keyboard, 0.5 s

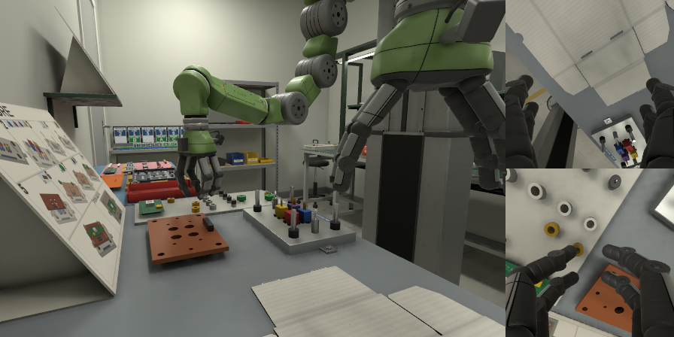R -134 162 667, 1 100 1, 82 0 -58, 29, tips 19 -22 146, 18 23 147, -18 22 147, -18 -22 146. L 164 55 272, 0 100 0, -98 0 19, 126, tips 18 74 147, 18 -74 147, -18 -74 147, -18 74 147. Base. Camera 228, 0 16 99, 100 1 0

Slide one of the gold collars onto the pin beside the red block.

R> a19 f17 e1
